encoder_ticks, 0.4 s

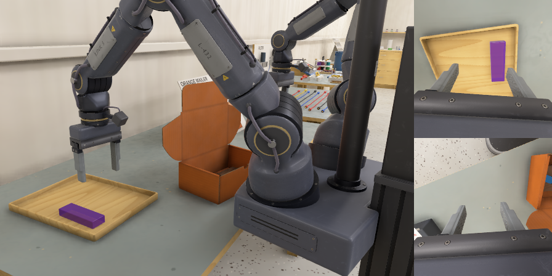R joints -34 4 -41 119 -21 57 4, 342 -289 211, 0 0 -100, 1 100 0, 60. L joints 28 25 9 100 -29 52 0, 431 379 128, -1 -1 -100, -4 100 -1, 84. Torso joints 513. Base. Camera -296 805 462, 64 -72 -29, -74 -67 2
1667,2091,1577,3406,1811,2692,2092,60,2371,2337,2153,3188,1718,2634,2045,84,513,0,0,2048

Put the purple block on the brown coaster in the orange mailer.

1666,2090,1577,3405,1810,2693,2093,60,2397,2387,2127,3096,1734,2650,2079,84,513,0,0,2048
